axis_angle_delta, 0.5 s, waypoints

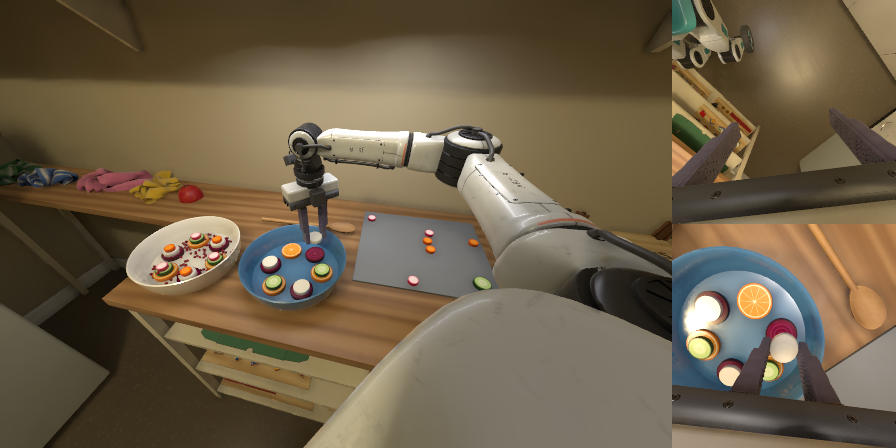R 518 -338 936, 0 -1 -100, -20 -98 1, 38. L 305 447 1235, 0 0 -100, 0 100 0, 128. Base. Head -43 38. Camera 133 -59 1343, 58 -54 -61, -68 -73 0

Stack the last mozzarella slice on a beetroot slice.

right position: 0.2 0.4 -0.1; rotation: 0.56 -0.82 0.10 0.3; gripper: 3.7
left position: -0.1 0.1 0.0
base: 0.0 0.0 0.0
head: 0.1 0.0
